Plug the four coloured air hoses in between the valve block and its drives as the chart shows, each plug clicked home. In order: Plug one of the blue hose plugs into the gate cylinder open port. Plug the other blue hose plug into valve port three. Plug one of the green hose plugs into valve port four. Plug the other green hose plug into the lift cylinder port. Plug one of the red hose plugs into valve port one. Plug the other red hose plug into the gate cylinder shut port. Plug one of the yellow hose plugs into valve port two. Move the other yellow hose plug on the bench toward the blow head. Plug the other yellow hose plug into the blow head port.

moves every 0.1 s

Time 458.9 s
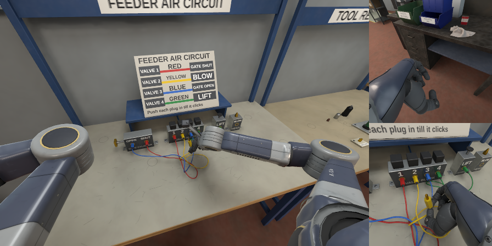C540 R511633362456589508542512590000t517537606i519554608m507545563r490543556l478542551e595582305 L334592250454587518536500593015t517474606i517432607m507456574r490459566l479461559e437563298

R545501517498518500500e514500488
R545501517498518500500e512500489
R545502518499518499500e510501490
R545501518499518499500e509500491
R545501517498518500500e508499492
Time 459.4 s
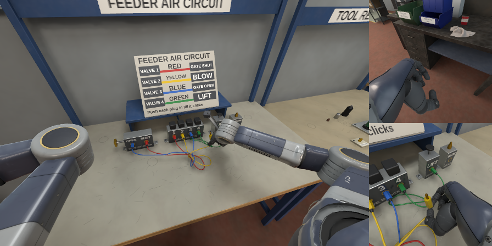C540 R536634372460590520570515570000t517537606i519554608m507545563r490543556l478542551e601582299 L334592250454587518536500593015t517474606i517432607m507456574r490459566l479461559e437563298

R545501517498518501500e506499494
R544501518499518500500e504499496
R544501518499518500500e502499498
R544500518499518501500e501499499
R545501518499518501500
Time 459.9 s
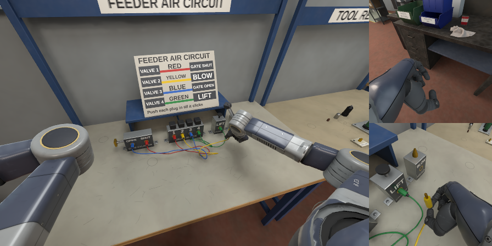C540 R560635383467590530589519542000t517537606i519554608m507545563r490543556l478542551e604581296 L334592250454587518536500593015t517474606i517432607m507456574r490459566l479461559e437563298

R544502518499518500500
R542504518499517501500e495500506
R536507518500515501500i501495497e493500508
R528511518500512500500e489503511
R519514516500509500500t501506497i501494497e488504511
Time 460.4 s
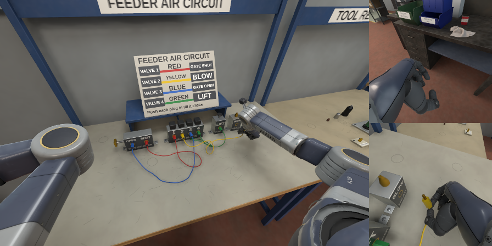C540 R580639393475590536597521516000t517538606i519554608m507545563r490543556l478542551e601582298 L334592250453587518536500593015t517474606i517432607m507456574r490459566l479461559e437563298

R513512513500507500500t501508496i501493496
R507508507500504500500i501492496
R502503502i501493496
Rt501505498i501496498
hold
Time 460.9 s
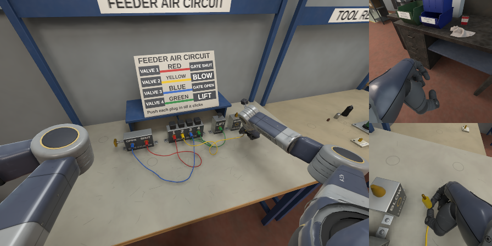C540 R583643396476590537597521511000t517538606i519554608m507545563r490543556l478542551e598583301 L334592250453587518536500593015t517474606i517432607m507456574r490459566l479461559e437563298

hold
R500499499
hold
R499498499
hold
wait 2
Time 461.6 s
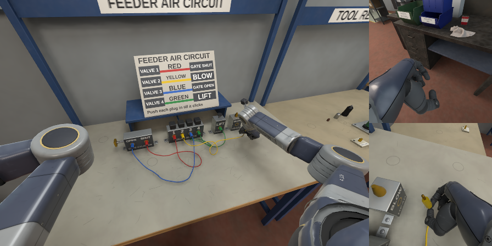C540 R583642396477590537597521511000t517538606i519554608m507545563r490543556l478542551e598583301 L334592250453587518536500593015t517474606i517432607m507456574r490459566l479461559e437563298

R502500490499500499500
R505500481498500497500
R507501476494499494500
R506502475491498492500
R505505476491498491500e502494500
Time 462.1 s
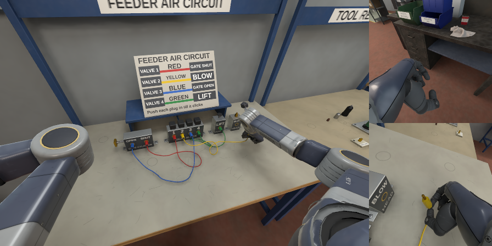C540 R586643387483594530598514511000t517538606i519554608m507545563r490543556l478542551e601583298 L334592250453587518536500593015t517474606i517432607m507456574r490459566l479461559e437563298

R504509479492499491500
R503514485494500494500
R501517492496500497500
R501515496
R500509499
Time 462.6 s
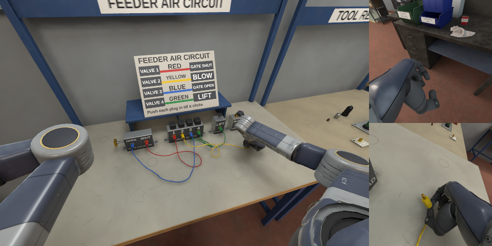C540 R588651380492598520599506511000t517538606i519554608m507545563r490543556l478542551e601585298 L334592250454587518536500593015t517474606i517432607m507456574r490459566l479461559e437563298

hold
hold
hold
Rt501504498r500500501l500500501
R500500498t501499500i500502499m500499504r500498503
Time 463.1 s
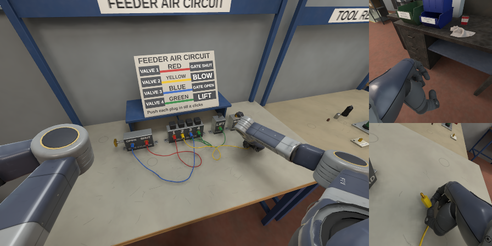C540 R588652380492598520599506511000t517538606i519554608m507545563r490543556l478542551e600585298 L334592250453587518536500593015t517474606i517432607m507456574r490459566l479461559e437563298

Rt500492500i498509499m500500507r500498507l501498505
Rt500489500i498512499m500499510l501498507
Rt500490501i499510500r500499503
Rm500500502r500500502l500499504
Rt500498500m500500501r500500502l500500502
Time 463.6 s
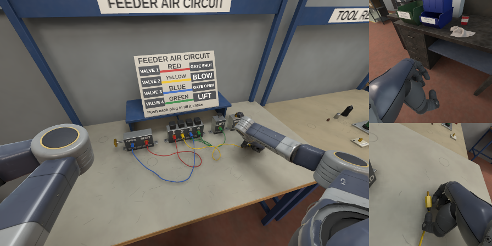C540 R588652380492598520599506511014t517527607i518567608m507543573r490541563l479539558e600585298 L334592250453587518536500593015t517474606i517432607m507456574r490459566l479461559e437563298

Rr500500502l500500501
Rr500500502
Rr500499501
Rr500499501
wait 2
R499490499
R499479499e502487503
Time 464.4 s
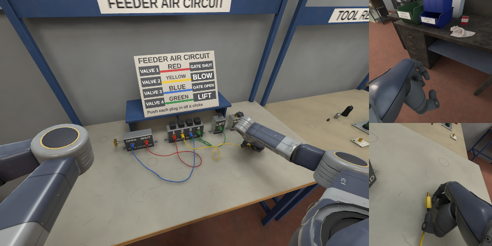C540 R587651380492598520599506511014t517526606i518568608m507543574r490540566l479539560e601585298 L334592250453587518536500593015t517474606i517432607m507456574r490459566l479461559e437563298

R499468498501499499500
R498460497501498499500
R493456493502495499500
R489455489503491498500e512478491
R484461484505488497500e513481488
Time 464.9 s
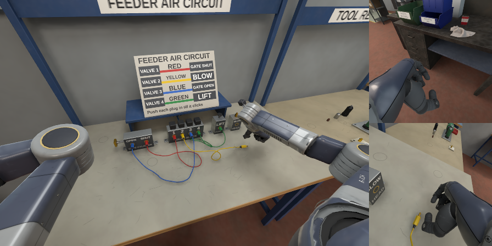C540 R585630378493597523598503519014t517526606i518568608m507543574r490540566l479539560e606574295 L334592250453587518536500593015t517474606i517432607m507456574r490459566l479461559e437563298

R481468482506486497500e513484486
R481474481506484497500
R481478482506484498500
R481481482507484498500
R481483482507484498500
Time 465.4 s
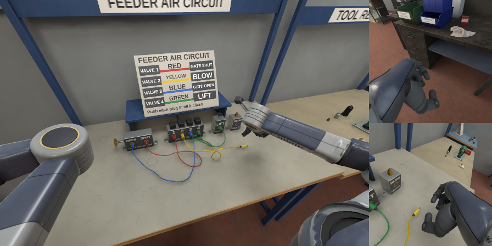C540 R574615369490594532588494546014t517526606i518568608m507543574r490540566l479539560e613568286 L334591250454587518536500593015t517474606i517432607m507456574r490459566l479461559e437563298

R482485482507485499500e510497481
R482487482507485500500e510496480
R482489482507484500500e511498477
R482490482507484500500e509503477
R482489483507484501500e507503477
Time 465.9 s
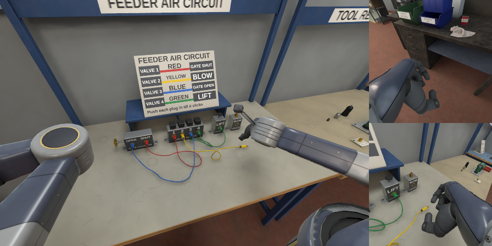C540 R564609360481589540571484569014t517526606i518568608m507543574r490540566l479539560e618568274 L334592250453587518536500593015t517474606i517432607m507456574r490459566l479461559e437563298

R482490482507484501500e508501475
R483489483507485501500e507503475
R484489484506485502500e505504475
R486491486505487502500e505503477
R488493488505489501500e503501482
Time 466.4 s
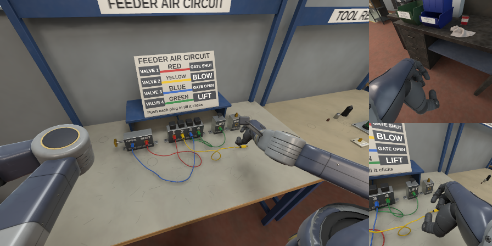C539 R554603352467584543550477583014t517526606i518568608m507543574r490540566l479539560e621569261 L334592251454587518536500593015t517474606i517432607m507456574r490459566l479461559e437563299

R491494490504492501500e502500486
R494496493502494501500e502501489
R496497496501496501500
hold
hold
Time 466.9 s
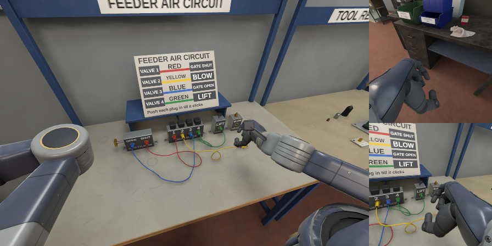C539 R551601349462582543542474587014t517526606i518568608m507543574r490540566l479539560e622569256 L334592251453587518536500593015t517474606i517432607m507456574r490459566l479461559e437563299

hold
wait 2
B500496500
B500489500
B500480501
B501472501
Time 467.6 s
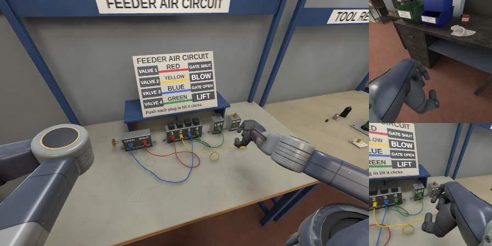C539 R551601349462582543542474587014t517526606i518568608m507543574r490540566l479539560e624569256 L334592251454587518536500593015t517474606i517432607m507456574r490459566l479461559e439563299

B501464501
B501458501
B501452501
B501447501
B501442502
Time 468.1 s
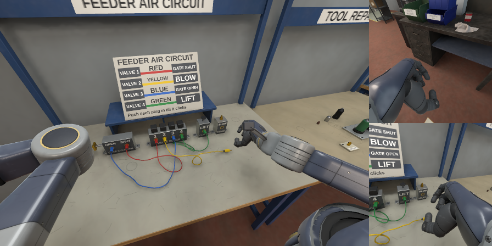C539 R551601349462582543542474587014t517526606i518568608m507543574r490540566l479539560e623569256 L334592251454587518536500593015t517474606i517432607m507456574r490459566l479461559e438563299

B501439502
B501436502
B501435502
B501434502
B501435501
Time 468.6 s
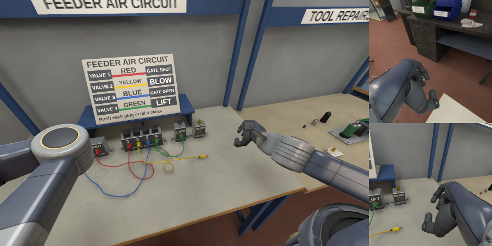C539 R551601349462582543542474587014t517526606i518568608m507543574r490540566l479539560e622569256 L334592251453587518536500593015t517474606i517432607m507456574r490459566l479461559e437563299

B501437501
B501440502
B501443502
B501448501
B501453501
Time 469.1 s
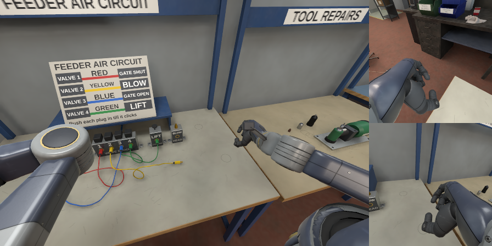C540 R551601349462582543542474587014t517526606i518568608m507543574r490540566l479539560e621569256 L333591250453587518536500593015t517474606i517432607m507456574r490459566l479461559e436563298

B501459501
B501466501
B501474501
B500482501
B500491500
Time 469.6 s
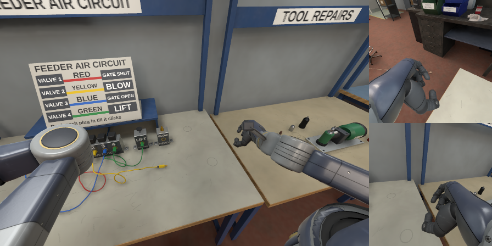C540 R550601349462582543542474587014t517526606i518568608m507543574r490540566l479539560e621569256 L333591250453587518536500593015t517474606i517432607m507456574r490459566l479461559e436563298

hold
hold
hold
hold
hold
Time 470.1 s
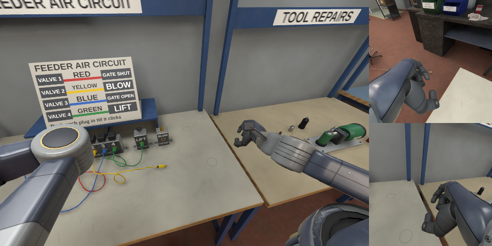C539 R551601349462582543542474587014t517526606i518568608m507543574r490540566l479539560e622569256 L334592251454587518536500593015t517474606i517432607m507456574r490459566l479461559e437563299

hold
L500500497
L499500496498499500500
L500499494496498500500
R499499499 L501498493495498501500
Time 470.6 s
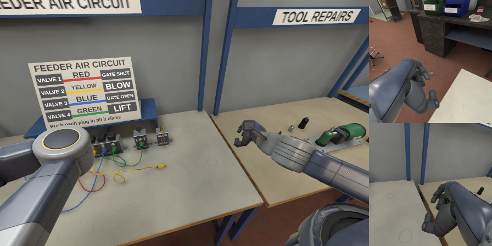C539 R551601349462582543542474587014t517526606i518568608m507543574r490540566l479539560e622569256 L334592249453587515535503594015t517474606i517432607m507456574r490459566l479461559e437564299

L503497491494498501500
L503496489493497502500
L503495487491497502500
L503494487490497502500e503522499
L503492488489496504500e502526497
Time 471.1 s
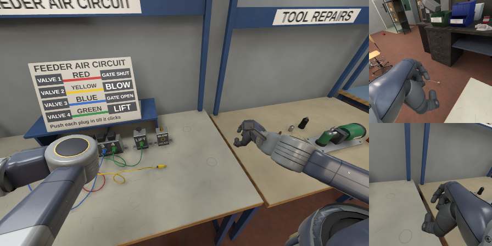C539 R551601349462582543542474587014t517526606i518568608m507543574r490540566l479539560e622569256 L335589243450586499529518594015t517474606i517432607m507456574r490459566l479461559e438572298

L502490490488497505500e505526497
L502487493487498506500e504527495
L502484496486499507500e507530494
L502482500486500509500e508532492
L501480506486502510500e509533490
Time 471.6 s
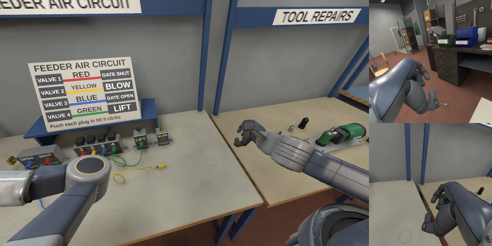C539 R551601349462582543542474587014t517526606i518568608m507543574r490540566l479539560e622569256 L336581240439576477522544587015t517474606i517432607m507456574r490459566l479461559e441587295

L500479512485505511500e510534487
L500478519485507513500e511535484
L502478526485509514500e512537481
L504478533484511514500e512537478
L507479539484513514500e511536475
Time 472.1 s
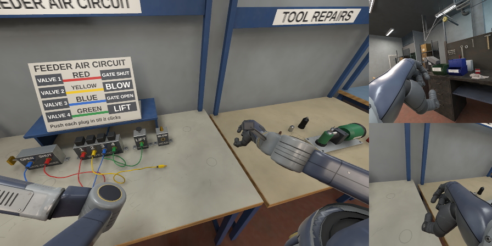C539 R551601349462582543542474587014t517526606i518568608m507543574r490540566l479539560e622569256 L336568252419550469519572567015t517474606i517432607m507456574r490459566l479461559e447607286

L510482544484515515500e511536471
L514485549485517515500e510535468
L520489554484519514500e508533464
L525494557484520514500e507532461
L531500559484522514500e505530458
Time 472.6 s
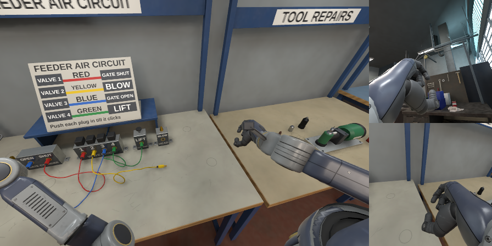C539 R551601349462582543542474587014t517526606i518568608m507543574r490540566l479539560e622569256 L346559281402518488513592536015t517474606i517432607m507456574r490459566l479461559e452625268

L537507561484523513500e503527455
L544514561483524512500e501523452
L550522559483526511500e498520450
L555531554483527509500e495517448
L560538549482527508500e492513448
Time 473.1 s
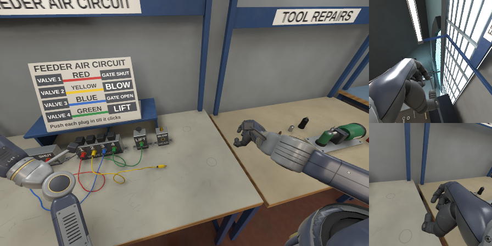C539 R551601349462582543542474587014t517526606i518568608m507543574r490540566l479539560e622569256 L372568316405499532500600502015t517474606i517432607m507456574r490459566l479461559e452637241

L566545543482528507500
L570554535481529505500
L577562528480531504500
L593573523479537500500
L610578522479544492500e485495465
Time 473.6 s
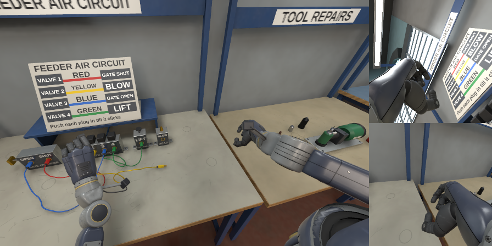C539 R551601349462582543542474587014t517526606i518568608m507543574r490540566l479539560e622569256 L416601337439513578482594471015t517474606i517432607m507456574r490459566l479461559e443639213

L615562523483545482500e496499491
L605531527488541474500e506503519
L590499531491536471500
L574477531493531472500
L562464526494528475500e503500552
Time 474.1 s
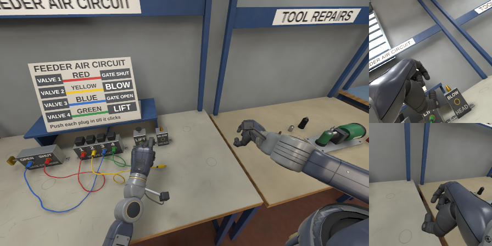C539 R551601349462582543542474587014t517526606i518568608m507543574r490540566l479539560e622569256 L473615352517541590497591459015t517474606i517432607m507456574r490459566l479461559e445640223

L549459520493526479500e494496552
L537462515490524483500e487493551
L531467510488522487500e482489548
L522474507486518491500e477486544
L514483504484515495500e472483540
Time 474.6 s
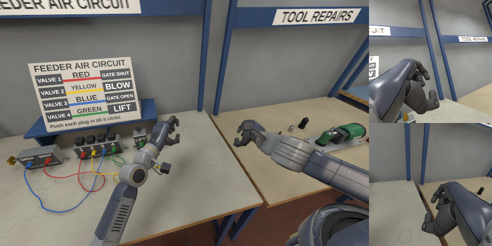C539 R551601349462582543542474587014t517526606i518568608m507543574r490540566l479539560e622569256 L496599358564545563502580440015t517474606i517432607m507456574r490459566l479461559e438636248

L507494502482512498500e469481534
L499503501481509501500e467479529
L492510500479505503500e466478524
L485516499479501505500e466477519
L480520498479498506500e467477515
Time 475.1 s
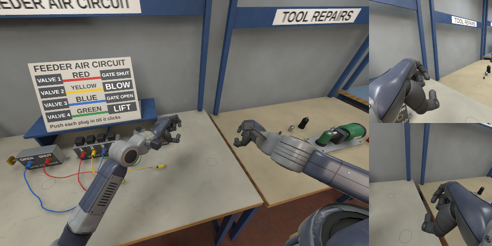C540 R551601349462582543542474587014t517526606i518568608m507543574r490540566l479539560e622569256 L496603358569565533491553416015t517474606i517432607m507456574r490459566l479461559e421625262

L477523496480496507500e468476512
L475524495481495508500e471476509
L473524493482494509500e474477506
L472523492484493509500e476478504
L472522491486492509500e478480502
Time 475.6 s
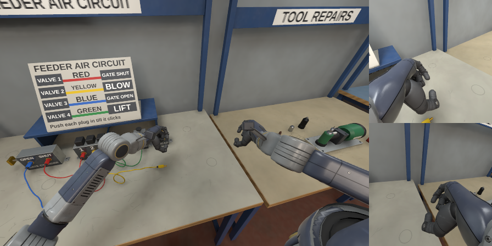C540 R551601349462582543542474587014t517526606i518568608m507543574r490540566l479539560e622569256 L481617355555582513495519402015t517474606i517432607m507456574r490459566l479461559e406613266

L473520490488492509500e481482501
L475517490489493508500e484483501
L477514491490493508500e487485501
L479513491492494507500e489487501
L483510492494495506500e491490500
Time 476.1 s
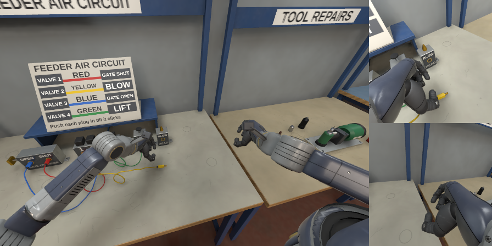C539 R551601349462582543542474587014t517526606i518568608m507543574r490540566l479539560e622569256 L468627350541591503508500400015t517474606i517432607m507456574r490459566l479461559e397604266

L486507494495496504500e494492500
L490505495497497503500e496494500
L493503496498498502500e497496500
hold
L499500499
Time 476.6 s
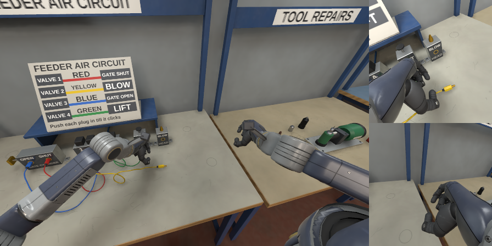C539 R551601349462582543542474587014t517526606i518568608m507543574r490540566l479539560e622569256 L463630348536593500513495401015t517474606i517432607m507456574r490459566l479461559e395602265

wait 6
L499499499
hold
hold
L500508498
L500517498
L500525499
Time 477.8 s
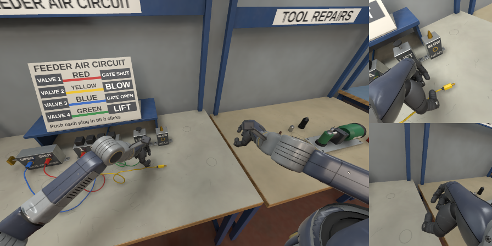C539 R551601349462582543542474587014t517526606i518568608m507543574r490540566l479539560e622569256 L463635348536593500513495401015t517474606i517432607m507456574r490459566l479461559e395604264

L499527499
L499524498e503508494
L500517499
L500509499
hold
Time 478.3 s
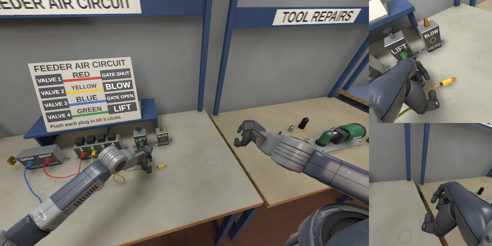C539 R551601349462582543542474587014t517526606i518568608m507543574r490540566l479539560e622569256 L463645348536593500513495401015t517474606i517432607m507456574r490459566l479461559e397609261

hold
hold
L503502500500500501500
L507505501
L510510502
L512512503
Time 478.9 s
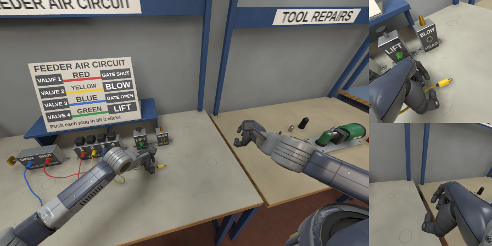C539 R551601349462582543542474587014t517526606i518568608m507543574r490540566l479539560e622569256 L466648349536593500513495401015t517474606i517432607m507456574r490459566l479461559e399609263

L510513502501500500500
L506512500
L503510500
L502507499
L501504499i500500501
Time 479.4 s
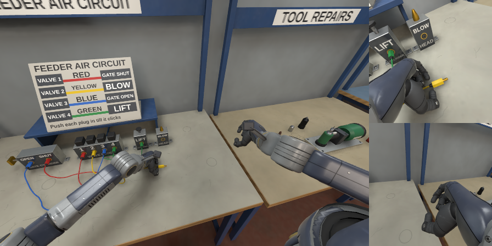C539 R551601349462582543542474587014t517526606i518568608m507543574r490540566l479539560e622569256 L469653350536593501513496401014t517474606i517433606m507456574r490459566l479461559e402612263

hold
hold
Lt500496500i500502502
Lt500495500i500503501
Li500503501
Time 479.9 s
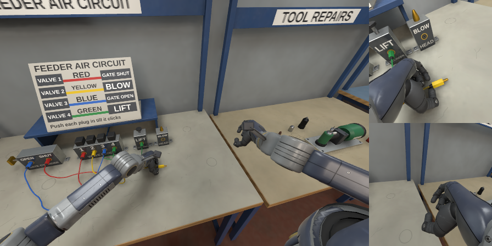C539 R551601349462582543542474587014t517526606i518568608m507543574r490540566l479539560e622569256 L469653350536593501513496401010t517470606i518435607m507456574r490459566l479461559e402612263

Lt500497500i500504501
hold
Lt500498500i500504501
Lt500498500i500504501
Lt500498500
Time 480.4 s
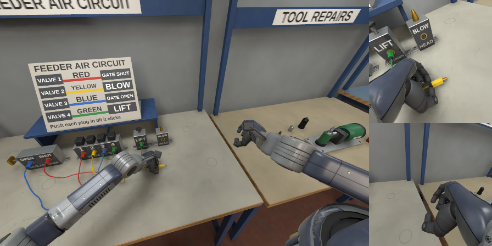C539 R551601349462582543542474587014t517526606i518568608m507543574r490540566l479539560e622569256 L469653350536593501513496401003t518467606i518440607m507456574r490459566l479461559e402612263

Lt500497500i500504501
Lt500497500
Lt500497500i500504501
Li500504501
Lt500502500i500499501
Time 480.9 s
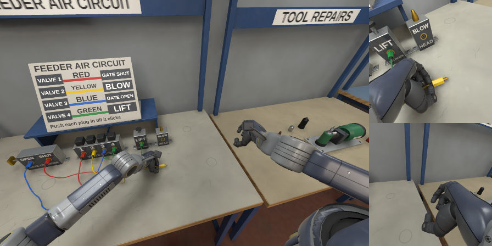C539 R551601349462582543542474587014t517526606i518568608m507543574r490540566l479539560e622569256 L469653350536593501513496401000t518464606i519445607m507456574r490459566l479461559e402612264

Lt500497499i500502499r500500499
Lt501493497i501506497m500500497r500500497l500500498
Lt501490495i502509496l501500497
Lm500500497r500500497
Lm500500497r500500497l501499497
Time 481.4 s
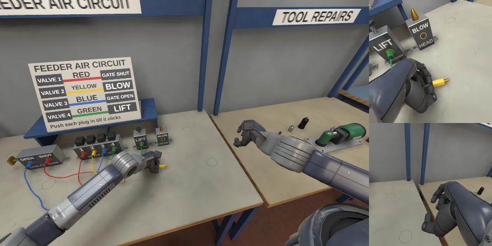C539 R551601349462582543542474587014t517526606i518568608m507543574r490540566l479539560e622569256 L469653350536593501513496401000t518462605i521447606m507456570r490460563l479461556e402612263

Lm500500497
Lm500500497r500500497l500500498
Lm500500497l500500498
L499501498m500500497r500499497l500500498
L500496499
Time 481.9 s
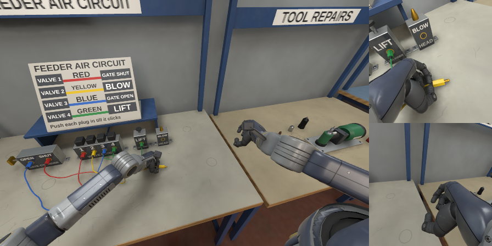C539 R551601349462582543542474587014t517526606i518568608m507543574r490540566l479539560e622569256 L469653350536593500513496401000t518462605i521447606m507456565r490459558l479460553e402612263

L500489500m500500497r500499498l500499498e497492507
L501477502t501493497i499507497m500499498r500499498
L502467503t501496499i499504499m500499498l500499499
L504458505498497500500t500497499i499503499r500499499l500499499
L504455507497492500500t501496498i501504498e503476524
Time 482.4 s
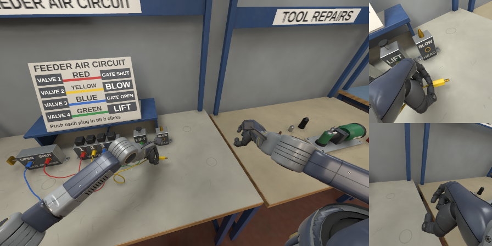C539 R551601349462582543542474587014t517526606i518568608m507543574r490540566l479539560e622569256 L470637352535594500517494402000t517463606i519446607m507455563r490458556l478459551e401605269

L504468506496488499500l500499500e507480522
L504484504494484498500e511489517
L503495503494482498500e513495514
L502500503494482498500e513497512
L501502502494483497500
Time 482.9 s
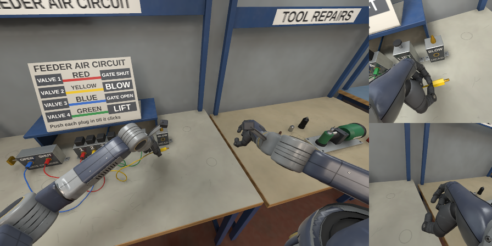C540 R551601349462582543542474587014t517526606i518568608m507543574r490540566l479539560e622569256 L473631355539592501545482413000t517463606i519446607m507455563r490457556l478458551e407599278

L502501502495483497500
L502501501495483497500
L502501501495483497500
L502501502495482496500
L502501502496482496500e511497508
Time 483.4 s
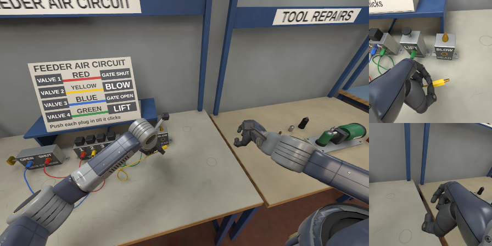C540 R551601349462582543542474587014t517526606i518568608m507543574r490540566l479539560e622569256 L474632356544590506570471435000t517463606i519446607m507455563r490457556l478458551e414599283

L502501502496483495500
L502501501496483495500
L502502500497482495500
L502502501497482495500
L502501501497483494500
